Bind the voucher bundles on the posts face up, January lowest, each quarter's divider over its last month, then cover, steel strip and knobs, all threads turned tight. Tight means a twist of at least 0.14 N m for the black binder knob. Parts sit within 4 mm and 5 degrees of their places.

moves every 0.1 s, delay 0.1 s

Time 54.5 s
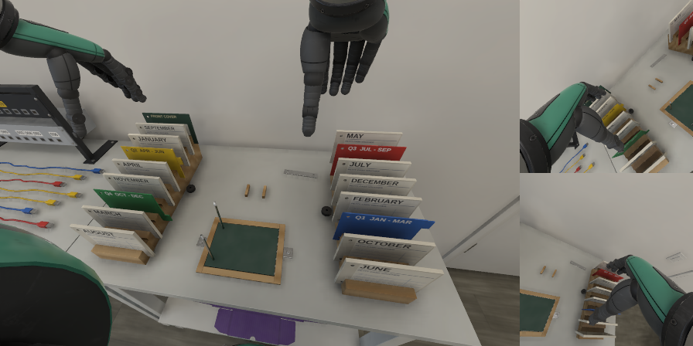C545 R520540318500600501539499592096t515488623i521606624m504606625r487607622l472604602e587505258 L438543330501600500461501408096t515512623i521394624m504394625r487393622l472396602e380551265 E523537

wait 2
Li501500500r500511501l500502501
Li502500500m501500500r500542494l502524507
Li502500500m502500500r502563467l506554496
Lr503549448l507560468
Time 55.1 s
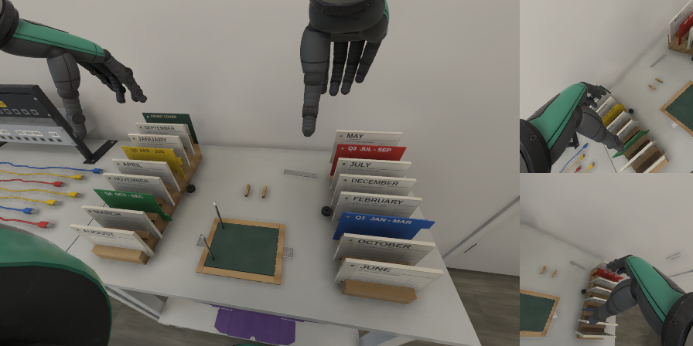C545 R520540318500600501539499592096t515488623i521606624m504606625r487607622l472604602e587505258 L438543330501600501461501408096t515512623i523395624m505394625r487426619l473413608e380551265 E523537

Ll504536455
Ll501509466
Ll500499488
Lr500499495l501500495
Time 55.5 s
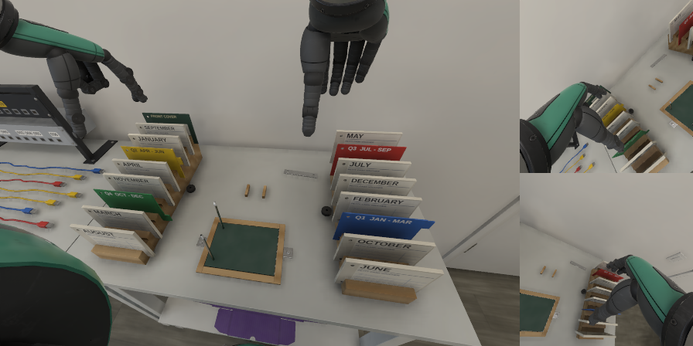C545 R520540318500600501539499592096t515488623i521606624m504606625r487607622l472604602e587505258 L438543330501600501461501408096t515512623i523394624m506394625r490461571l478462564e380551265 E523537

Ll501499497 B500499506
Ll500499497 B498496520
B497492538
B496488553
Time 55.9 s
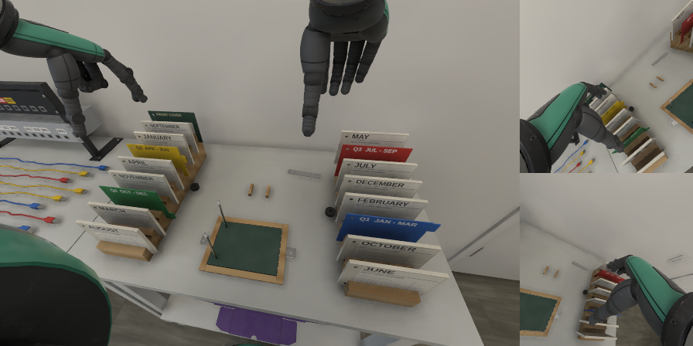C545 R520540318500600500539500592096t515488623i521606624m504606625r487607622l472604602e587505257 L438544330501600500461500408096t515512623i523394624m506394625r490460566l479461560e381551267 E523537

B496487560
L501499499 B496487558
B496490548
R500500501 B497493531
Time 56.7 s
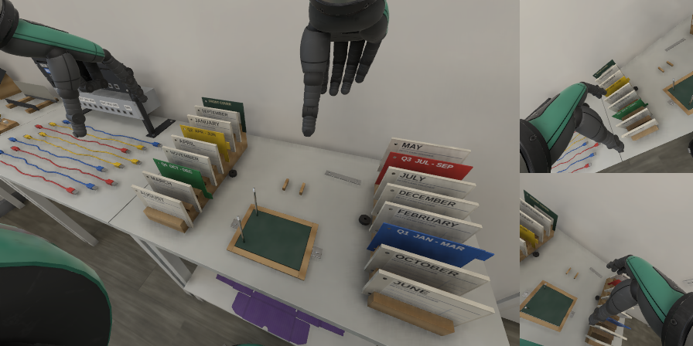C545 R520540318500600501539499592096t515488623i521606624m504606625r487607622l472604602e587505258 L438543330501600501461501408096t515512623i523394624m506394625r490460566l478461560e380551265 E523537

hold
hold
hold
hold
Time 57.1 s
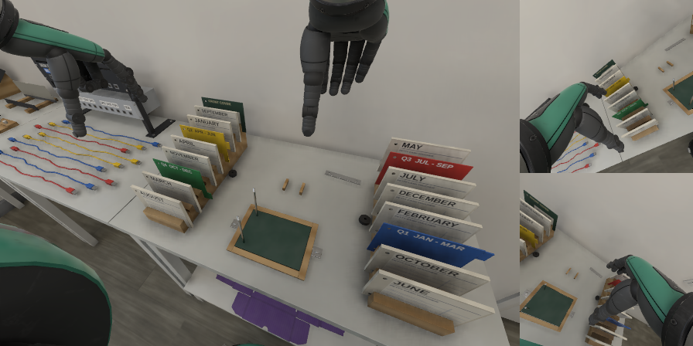C545 R520540318500600501539499592096t515488623i521606624m504606625r487607622l472604602e587505258 L438543330501600501461501408096t515512623i523394624m506394625r490460566l478461560e380551265 E523537

hold
E489506
E467518
E445529
E438533
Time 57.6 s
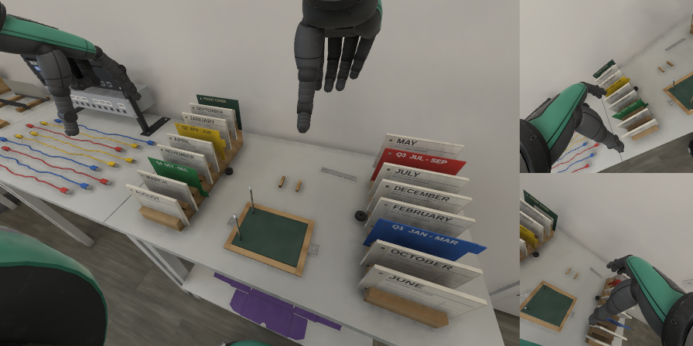C546 R517539319500600501535499594096t515488623i521606624m504606625r487607622l472604602e586505262 L434543328501600501465501406096t515512623i523394624m506394625r490460566l478461560e379551261 E521538

E453525
hold
hold
hold
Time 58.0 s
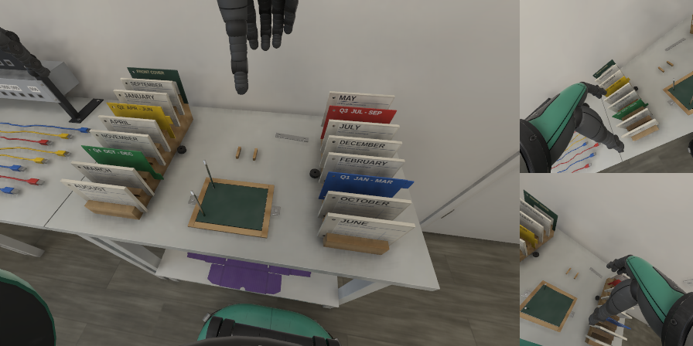C553 R497537321500600501515499599096t515488623i521606624m504606625r487607622l472604602e577502279 L414540312500600501485501401096t515512623i523394624m506394625r490460566l478461560e375548235 E509545

hold
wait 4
L501500501
L502500502500501499500
L504501503e500502503
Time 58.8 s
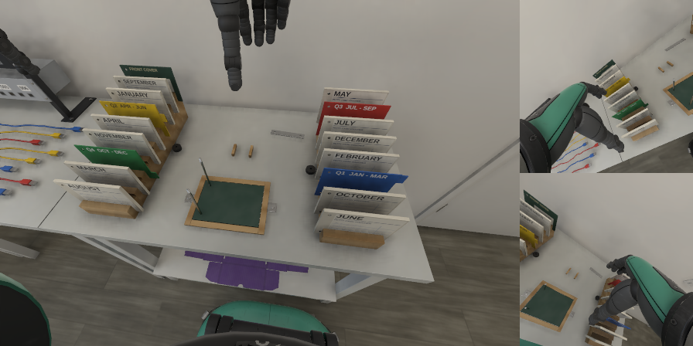C554 R496536321500600501514499599096t515488623i521606624m504606625r487607622l472604602e576502280 L414540311501600501486501401096t515512623i523394624m506394625r490460566l478461560e375548234 E508545

L505501504500501498500e501504507
L506501505500501498500e501504508
L508501506500502498500e501503509
L509501507500502497500e501503509
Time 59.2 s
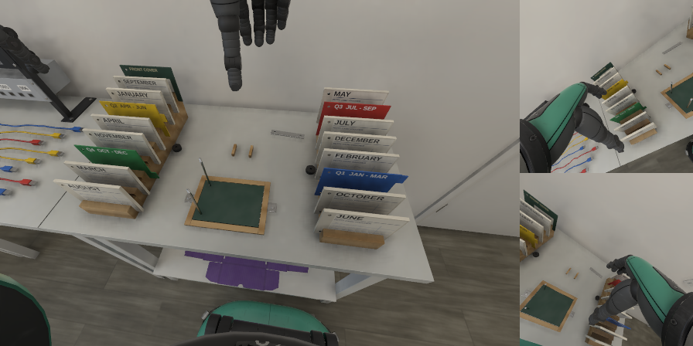C554 R496537321500600501514499599096t515488623i521606624m504606625r487607622l472604602e576502280 L416541313503600501485501401096t515512623i523394624m506394625r490460566l478461560e375549236 E508545

L510501508500502497500e501503510
L512501508500502497500e501503511
L513501509501503498500e502502512
L514501509501503498500e503502514
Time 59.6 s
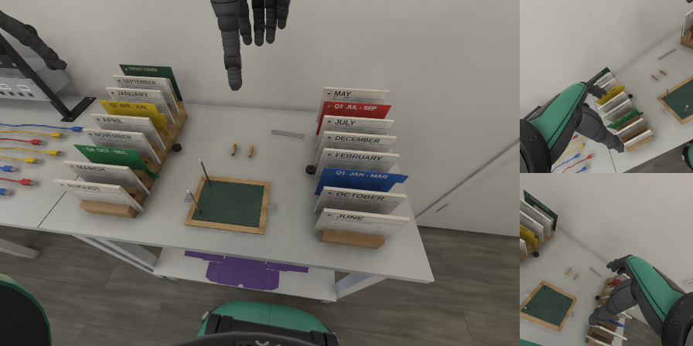C554 R496536321500600501514499599096t515488623i521606624m504606625r487607622l472604602e576502280 L420541317507600500482502402096t515512623i523394624m506394625r490460566l478461560e375549240 E508545

L515500510500503498500e502501514
L515500510500503498500e502499514
L515499510e502498514
L516499510500502499500e502498514
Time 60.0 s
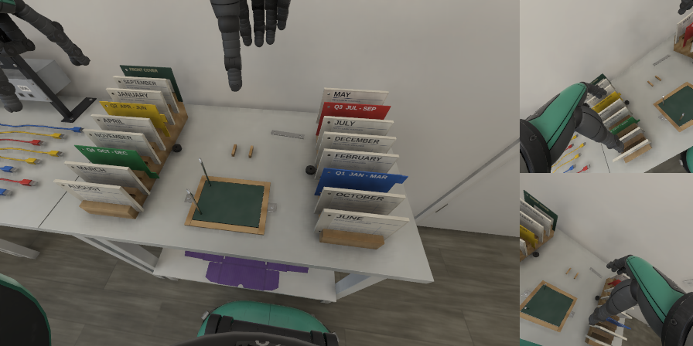C554 R496537321500600501514499599096t515488623i521606624m504606625r487607622l472604602e576502280 L427542321510600500477502403096t515512623i523394624m506394625r490460566l478461560e376550246 E508545

L516499510500503499500e503496515
L515499510e503495514
L515499509501502500500e503495513
L514498509501502501500e502493512
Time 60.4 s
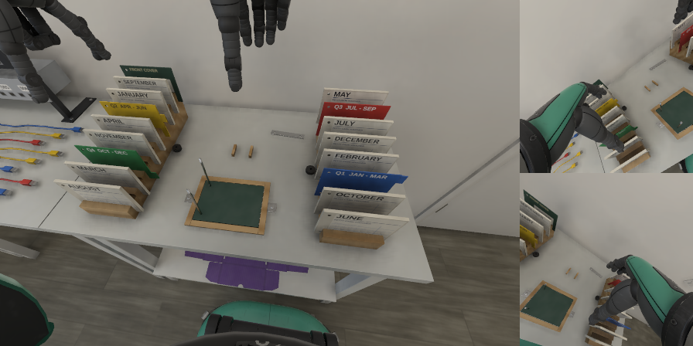C554 R496537321500600501514499599096t515488623i521606624m504606625r487607622l472604602e576502280 L433541325510599500475502403096t515512623i523394624m506394625r490460566l478461560e377548252 E508545

L512498509e502492511
L510498509500500501500e502492510
L509498508501500502500e503491510
L507499507501499502500e502490507
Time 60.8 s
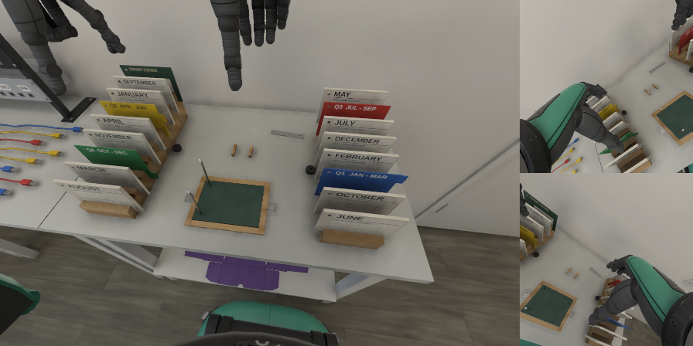C554 R496537321500600501514499599096t515488623i521606624m504606625r487607622l472604602e576502280 L437541329508600500473502404096t515512623i523394624m506394625r490460566l478461560e378544257 E508545

L505499507500499502500e500489504
L503499508500498502500e501489505
L502499507500498502500e500489503
L500499507501498502500e500489501
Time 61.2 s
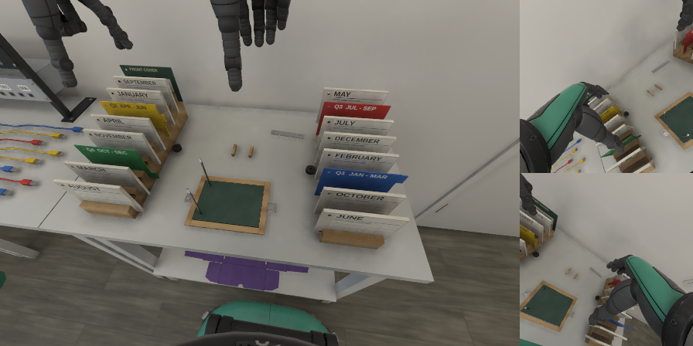C554 R496537321500600501514499599096t515488623i521606624m504606625r487607622l472604602e576502280 L439540332505600500475501403096t515512623i523394624m506394625r490460566l478461560e379539260 E508545

L498499506501497502500e499491499
L497500505500497502500e499490499
L497500505500497502500e499491499
L496500505501497501500e499493498
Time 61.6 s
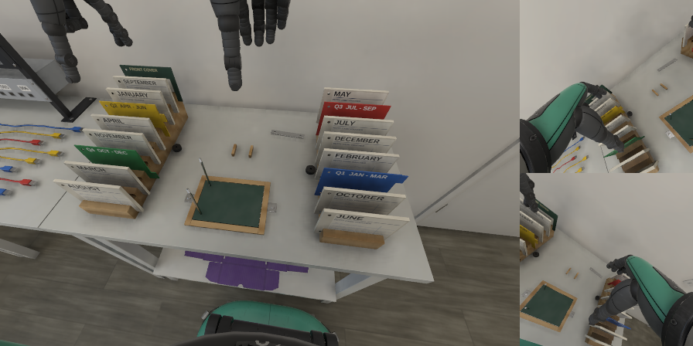C554 R496536321500600501514499599096t515488623i521606624m504606625r487607622l472604602e576502280 L438540335502600500479501402096t515512623i523394624m506394625r490460566l478461560e379535260 E508545

L496500504501497501500e499494498
L495500503500497501500e499494499
L496499503500497501500e500496500
L496500503e499496499
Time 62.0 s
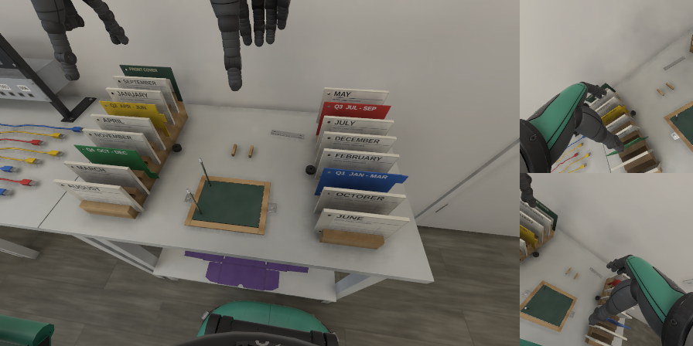C554 R496537321500600501514499599096t515488623i521606624m504606625r487607622l472604602e576502280 L436540336501600501483501401096t515512623i523394624m506394625r490460566l478461560e378533259 E508545

L496500502500498501500e498496499
L496500502e499497498
L498500501500499500500e500499500
L499500501500499500500e499499500
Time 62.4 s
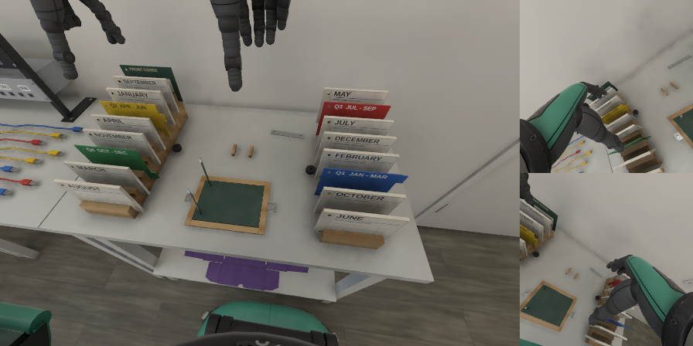C554 R496537321500600501514499599096t515488623i521606624m504606625r487607622l472604602e576502280 L435541338500600501486501401096t515512623i523394624m506394625r490460566l478461560e378531259 E508545

hold
hold
R521503496 L498509516502499494500t500499500i500503501m500501500
R543507492 L495518533503499487500t500494501i500510501m500507500
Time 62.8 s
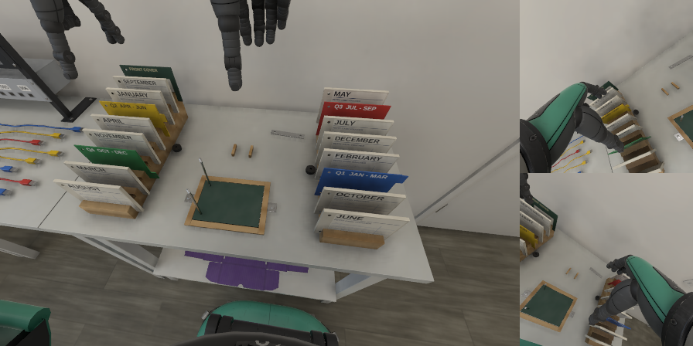C554 R497537321500600501513499599096t515488623i521606624m504606625r487607622l472604602e576502280 L435541338500600501486501401096t515512623i523395624m506394625r490460566l478461560e378531259 E508545

R555509490 L495524541503499484500t500488501i500514501m500512500
R555509490 L496524541503499484500t500486501i501512500m500512500
R553508490 L495525541503499485500t500488500i501511500m500512500
R552508490 L494527539503499484500t500489500i500511500m500512500
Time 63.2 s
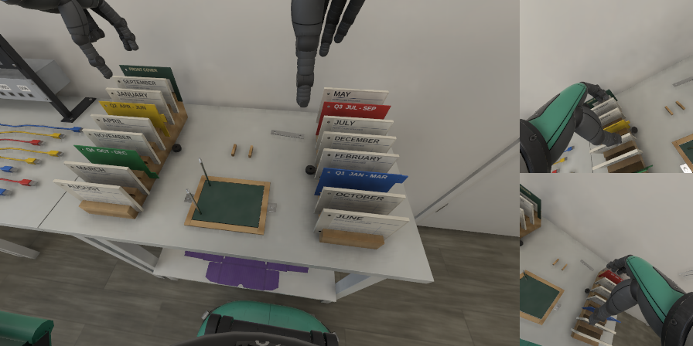C554 R519540317499600501514499599096t515488623i521606624m504606625r487607622l472604602e595507273 L433550355522597505489508401075t515498625i524410626m506407625r490460566l478461560e378533259 E508545

R552508490 L494532534504498484500t500487500i500511500m500512500
R553508490 L495537526504498485500t500488500i500511500m500512500
R553509490 L497537515504499486500t500489500i500512500m500512500
R553508489 L498533506503499488500t500491500i500513500m500512500
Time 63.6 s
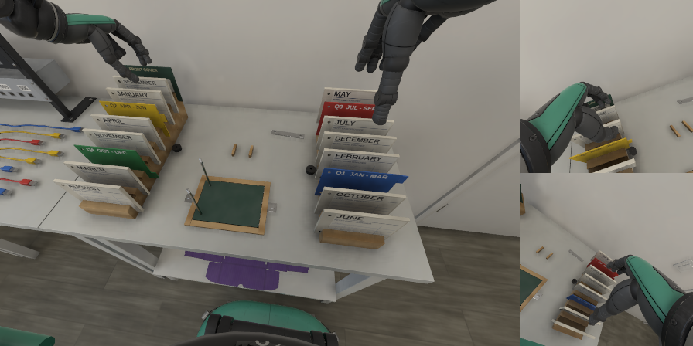C554 R541544313500600501514499599096t515488623i521606624m504606625r487607622l472604602e614515259 L432564368542590510493514401045t515484624i524425626m506423625r490460566l478461560e379537261 E508545

R552508489 L498521501502499493500t500491500i500506500m500512500
R552508490500500500500 Lt500490500i500506500m500505500
R552509491 Lt500496500m500505500
R552508491 Lt500496500
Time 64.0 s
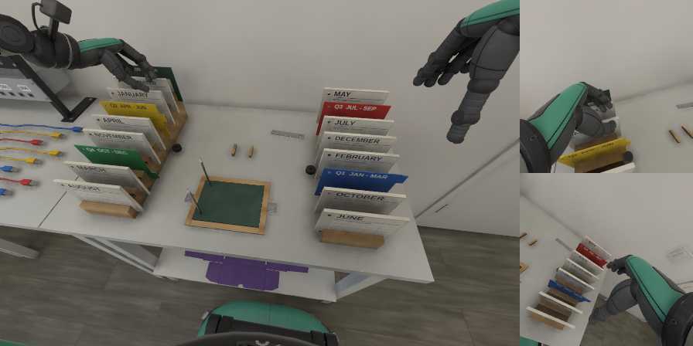C554 R563548309500600501514499599096t515488623i521606624m504606625r487607622l472604602e626524239 L431571369550586512495517402022t515472625i524435626m506435625r490460566l478461560e379538259 E508545

R552508490 Lt500494499i499504499m500504499
R552508490500500500500 Lt500498500i500500499m500501500
R552508491 Li500499500
R552508491
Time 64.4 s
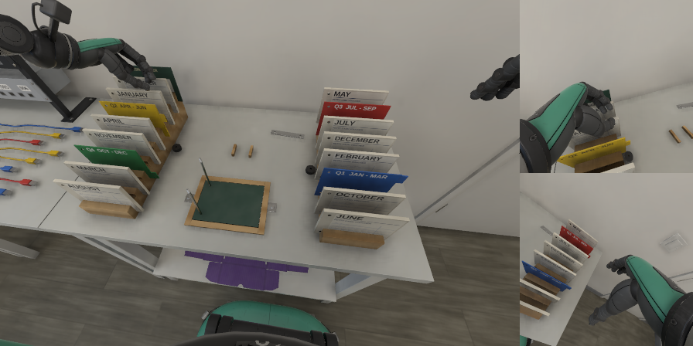C554 R585551304500600501514499599096t515488623i521606624m504606625r487607622l472604602e630531217 L431571369550586512495517402016t515468624i524438625m506438625r490460566l478461560e379538259 E508545

R553508491e496512463 L500500500
R552508491e495512468
R546507492501500500500e495512475
R537505493e495507482
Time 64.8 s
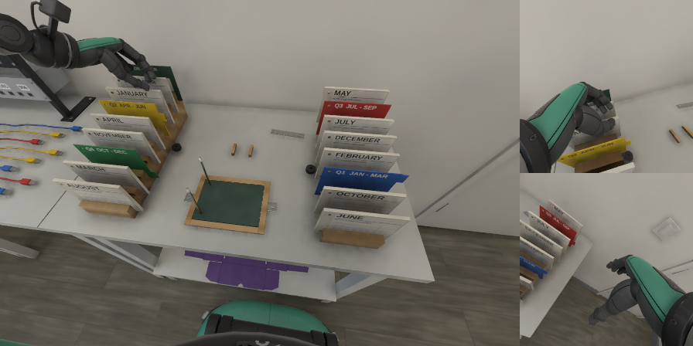C554 R607555300500600501514499599096t515488623i521606624m504606625r487607622l472604602e628536201 L431570369550586512495517402017t515469625i524437626m506438626r490460566l478461560e378538259 E508545

R522503495
hold
hold
R499500501
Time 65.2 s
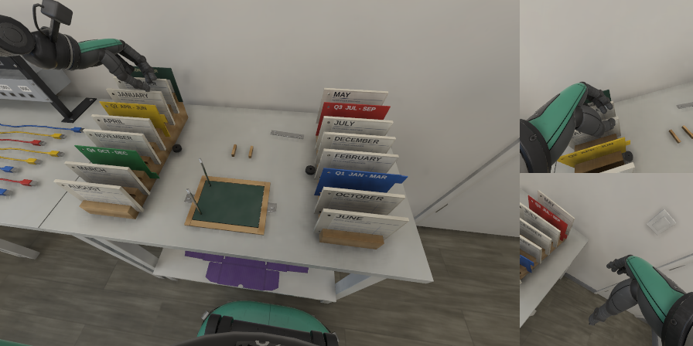C554 R615556299500600501513499599096t515488623i521606624m504606625r487607622l472604602e626538197 L431571369549586512495517402017t515469625i524437626m506438626r490460566l478461560e378538260 E508545

hold
hold
hold
hold
L498509499500499500500
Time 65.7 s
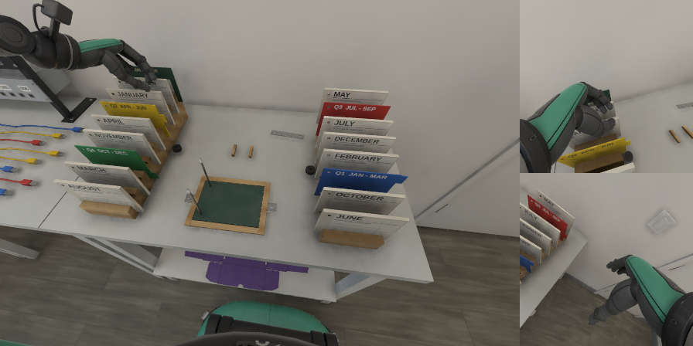C554 R615556299500600501514499599096t515488623i521606624m504606625r487607622l472604602e627538197 L431571369550586512495517402017t515469625i524437626m506438626r490460566l478461560e379538259 E508545

L497517499500499499500
L497521499
L498517500
L500511500
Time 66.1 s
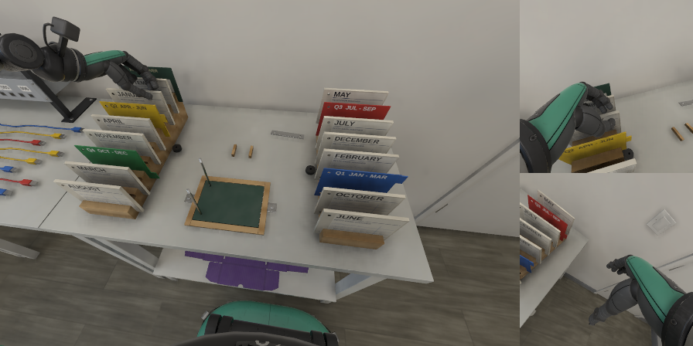C554 R615556299500600501514499599096t515488623i521606624m504606625r487607622l472604602e627538197 L430577369550586513496517402017t515469625i524437626m506438626r490460566l478461560e378539259 E508545

hold
hold
Lt500497500i500503500m500503500
Lt500494500i500506500m500505500
Lm500505500
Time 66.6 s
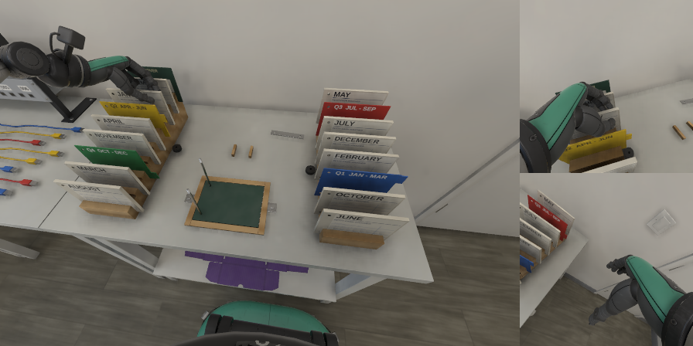C554 R615556299500600501514499599096t515488623i521606624m504606625r487607622l472604602e627538197 L431579369550586513496517402016t515469625i524438626m506438626r490460566l478461560e378540259 E508545

Lt500495500i500506500m500506500
Lt500495500i500506500m500506500
Lt500495500i500503500m500501500
Lt500495498i499503498m500503498
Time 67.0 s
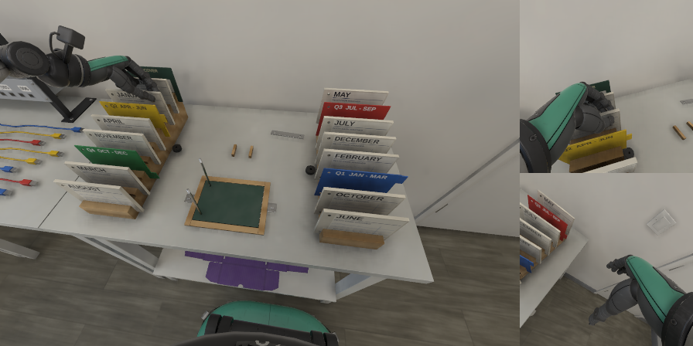C554 R615556299500600501514499599096t515488623i521606624m504606625r487607622l472604602e627538197 L430579369550586513496517402005t515463625i524444626m506444627r490460566l478461560e378540259 E508545

Lt501489495i498505497m500506496r500500497l500500498
Lt501485494i498508497m500508496l501500497
Lt501486495r500500497
Lr500500497l501499497
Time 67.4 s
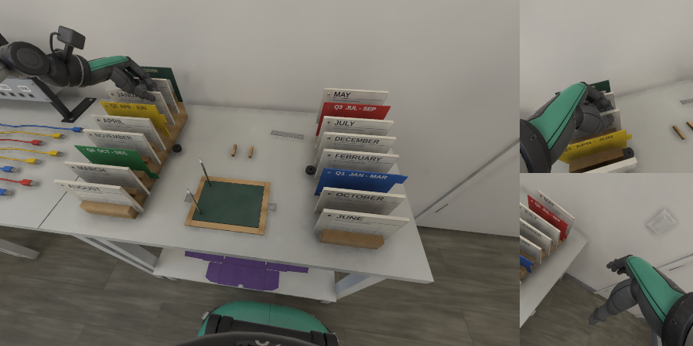C554 R615556299500600501514499599096t515488623i521606624m504606625r487607622l472604602e627538197 L431579369550586513496517402003t515462624i524444626m507444626r490460563l479461557e378540259 E508545

Lr500500497
Lr500500497l500500498
Lr500500497l500500498
L500498500
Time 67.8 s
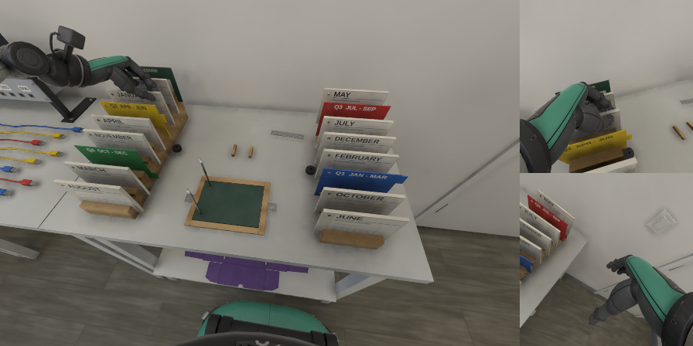C554 R615556299500600501514499599096t515488623i521606624m504606625r487607622l472604602e627538197 L431579369550586513496517402003t515462624i524444626m507444626r490460560l479460554e378540259 E508545

L499486499r500499498l500499498
L499471499499500500500
L500457500496500501500
L502451500493500502500t502487495r499499499l500499499
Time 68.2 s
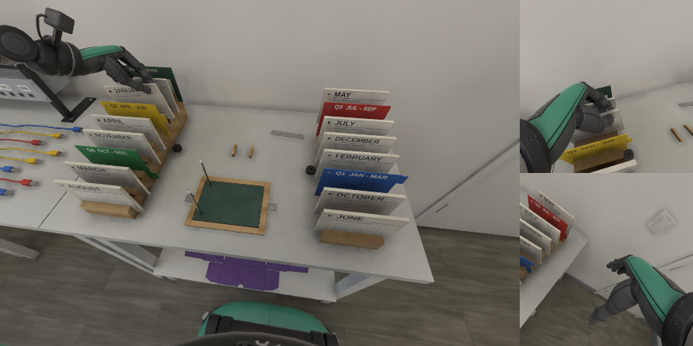C554 R615556299500600501514499599096t515488623i521606624m504606625r487607622l472604602e627538197 L430572369550586512496516401002t515462624i524445626m507444626r491459557l479459552e378539259 E508545

L504449499488500503500e509491522
L507454497484500503500e513489528
L514469492482500503500r500499499l500500499
L521488486481501503500
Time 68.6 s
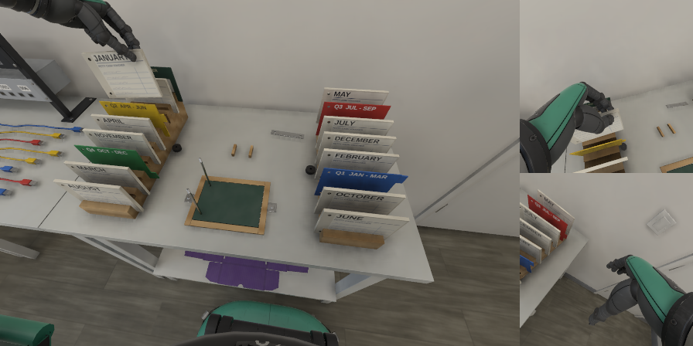C554 R615556299500600501514499599096t515488623i521606624m504606625r487607622l472604602e627538197 L432552367548588496496497400003t515462624i524445626m507444626r490459557l478458552e382535267 E508545

L526503482480501504500
L529510481480501504500
L530513481480500504500
L530513481480500503500
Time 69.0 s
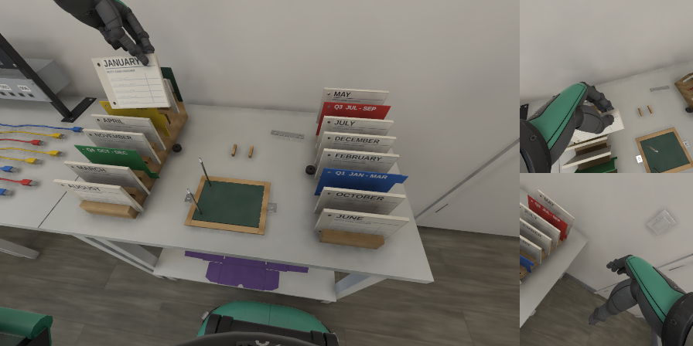C554 R615556299500600501514499599096t515488623i521606624m504606625r487607622l472604602e627538197 L444554359543585470496469405003t515462624i524445626m507444626r490458556l478458551e387534276 E508545

L529513481480501503500
L529513480480501504500
L529513480480501504500e517498517
L529514481481500503500
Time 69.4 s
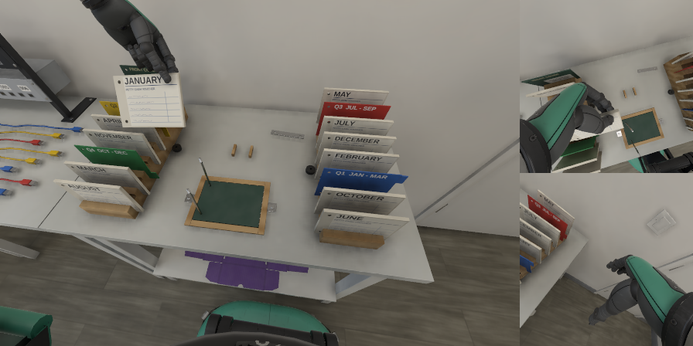C554 R615556299500600501514499599096t515488623i521606624m504606625r487607622l472604602e627538197 L456559350539575447497443418003t515462624i524446625m507444626r490458556l478458551e394534284 E508545

L529514481481500503500
L529515480480501504500
L528516480480501504500
L528516481480500503500
